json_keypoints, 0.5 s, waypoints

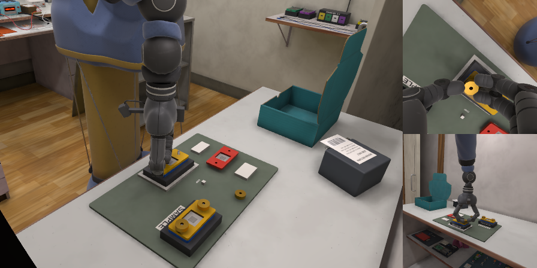R 522 -613 45, 0 -1 -100, -47 88 0, 14, tips 0 -20 158, 15 16 160, -15 17 160. Base. Camera 843 -1120 498, -35 78 -52, 89 44 8
{"arm": {"points": [522.1, -612.4, 165.3, 529.7, -628.0, 45.4, 514.1, -598.3, 45.2], "thumb": [0.0, -19.6, 158.3], "index": [15.2, 16.2, 159.6], "middle": [-15.2, 16.8, 159.5]}, "base": [0.0, 0.0, 0.000]}

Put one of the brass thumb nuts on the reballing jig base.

{"arm": {"points": [521.0, -611.9, 164.4, 515.2, -621.6, 44.5, 524.6, -603.7, 44.3], "thumb": [0.0, -14.5, 156.2], "index": [15.2, 11.1, 157.6], "middle": [-15.2, 11.3, 157.2]}}
